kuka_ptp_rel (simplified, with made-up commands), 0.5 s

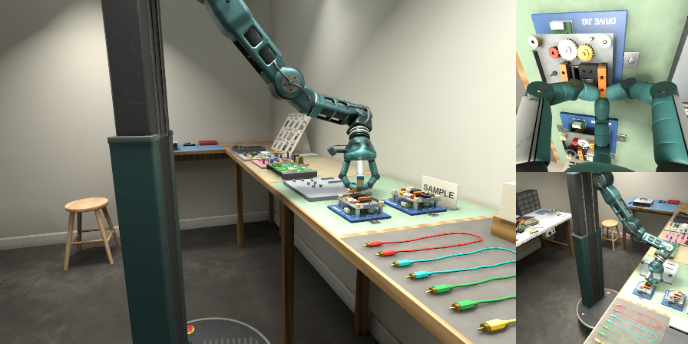R joints -10 33 42 -44 -100 -58, 503 -32 37, -2 -19 -98, 34 92 -18, 7, tips 0 -13 137, 12 7 137, -7 4 135. Torso joints 819. Base. Camera 154 -867 277, 5 98 -20, 100 -6 -2

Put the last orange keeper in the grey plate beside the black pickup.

PTP_REL {A1 0.06, A2 0.76, A3 -2.54, A4 0.20, A5 1.31, A6 1.21}
GRIP(0.0)
SET_thumb({thumb_x 0.0, thumb_y -2.8, thumb_z 1.9})
SET_index({index_x 2.7, index_y 2.1, index_z 2.1})
SET_middle({middle_x -2.6, middle_y 1.1, middle_z 1.3})
